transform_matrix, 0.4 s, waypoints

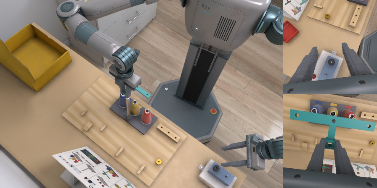R 489 -218 324, 1 0 -100, 17 99 0, 21. L 519 277 259, 20 -54 -82, -94 -35 0, 58. Camera 969 93 1403, -42 -20 -89, -48 88 2
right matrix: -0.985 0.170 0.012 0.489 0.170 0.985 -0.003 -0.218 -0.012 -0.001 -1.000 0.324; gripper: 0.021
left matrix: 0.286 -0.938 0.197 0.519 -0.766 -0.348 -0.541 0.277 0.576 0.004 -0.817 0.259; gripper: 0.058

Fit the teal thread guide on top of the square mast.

right matrix: -0.985 0.170 0.007 0.485 0.170 0.985 0.003 -0.215 -0.007 0.004 -1.000 0.317; gripper: 0.000
left matrix: 0.287 -0.937 0.198 0.519 -0.766 -0.349 -0.540 0.277 0.575 0.004 -0.818 0.260
